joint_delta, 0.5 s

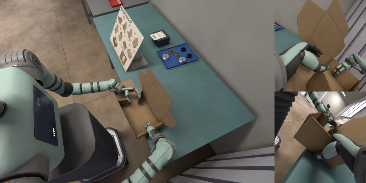R joints 26 22 -17 81 102 -94 -45, 438 -116 796, 0 21 -98, -1 98 21, 26, tips 11 26 105, 17 64 106, 4 67 105. L joints 4 12 -10 84 132 -52 -14, 432 81 862, 2 -100 -4, -98 -1 -19, 40, tips 14 -14 104, 18 -67 105, 4 -67 105. Torso joints 287. Base. Camera 323 -265 1589, 17 47 -87, 92 -39 -3

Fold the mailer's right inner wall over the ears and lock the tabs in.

R517505452531431489571485t502511497i500498500m500499500 L502491510489512479475502t498502500i500500500m500500500 T499 B500500500
